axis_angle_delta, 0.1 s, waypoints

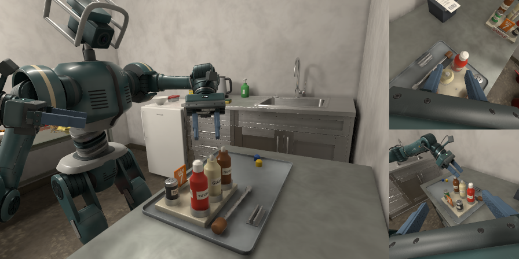R 350 -266 290, 54 79 -29, 84 -54 7, 110. L 541 -36 210, 34 -58 -74, -86 -51 0, 45. Base. Camera 832 -538 390, -53 80 -27, 84 54 -6

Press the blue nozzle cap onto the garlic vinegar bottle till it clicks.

right position: 0.0 0.1 0.1
left position: 0.8 9.5 -2.6; rotation: 0.00 0.00 -1.00 3.5
base: 0.0 0.0 0.0
